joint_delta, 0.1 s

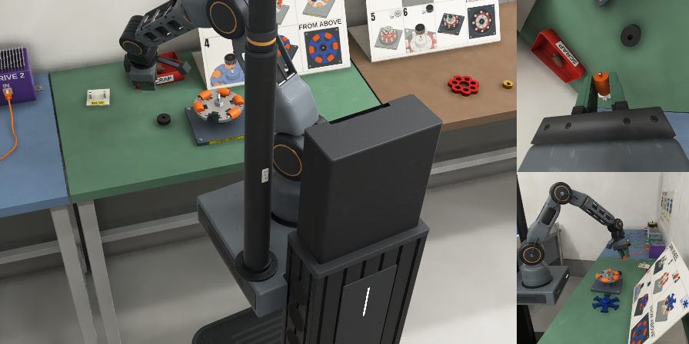R joints -26 26 102 -26 42 -17, 534 167 116, 32 -17 -93, -81 47 -36, 22. Torso joints 460. Base. Camera -918 626 1207, 65 -35 -68, -46 -89 2

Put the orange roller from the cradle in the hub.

R514426600493488527478 B500500500
